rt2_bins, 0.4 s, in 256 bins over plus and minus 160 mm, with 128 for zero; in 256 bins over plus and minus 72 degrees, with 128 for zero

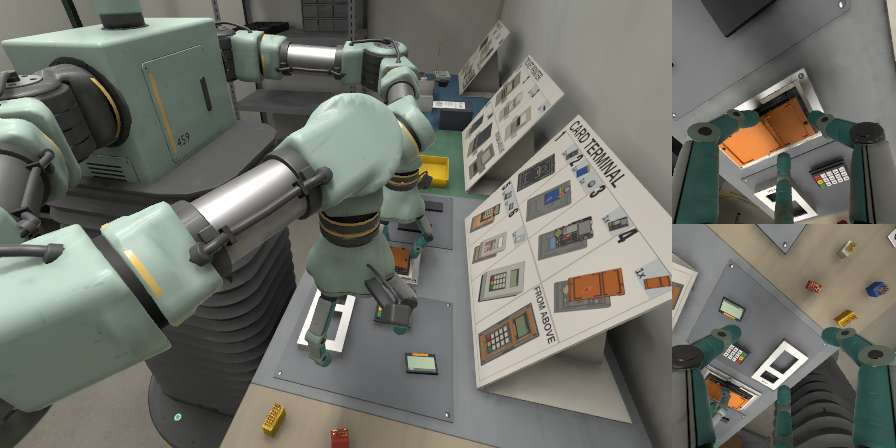R 454 -254 127, 0 0 -100, -98 -17 0, 99, tips 0 -61 147, 48 28 147, -48 28 147. L 482 1 40, 0 -1 -100, 100 1 0, 63, tips 0 39 147, 34 -20 146, -34 -20 147. Base. Camera 517 -521 486, -23 77 -60, 97 26 -3

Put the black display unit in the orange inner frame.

0 169 145 113 128 128 128 132 128 136 128 119 123 128 137 123 128 117 181 165 128 128 128 143 128 128 128 128 129 128 128 128 128 128 128 128
